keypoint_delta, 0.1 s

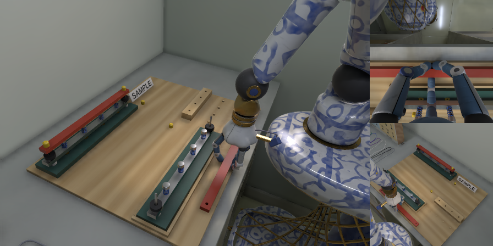R 171 537 530, 0 100 0, -82 0 -57, 20, tips 0 -9 148, 10 5 147, -30 17 146. Base. Camera 564, 4 61 79, 100 -6 0

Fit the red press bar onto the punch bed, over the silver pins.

R499501500494499495505499503t500504499i495497500m500500500 B500500500
